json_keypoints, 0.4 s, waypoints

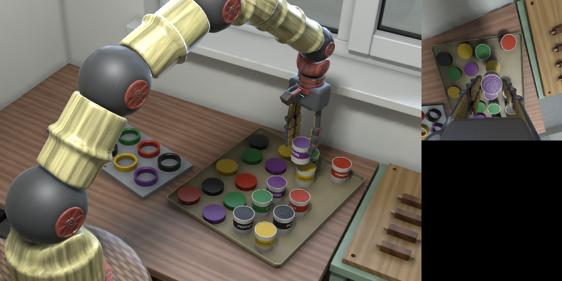R 759 24 149, -1 0 -100, 0 -100 0, 49. Base. Camera -318 -705 1117, 57 56 -60, 71 -70 2
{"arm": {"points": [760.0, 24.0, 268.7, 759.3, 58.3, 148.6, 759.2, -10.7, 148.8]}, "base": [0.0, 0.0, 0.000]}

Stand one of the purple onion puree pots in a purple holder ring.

{"arm": {"points": [704.0, 166.3, 267.6, 703.4, 199.4, 147.6, 703.3, 132.9, 147.7]}, "base": [0.0, 0.1, 0.000]}
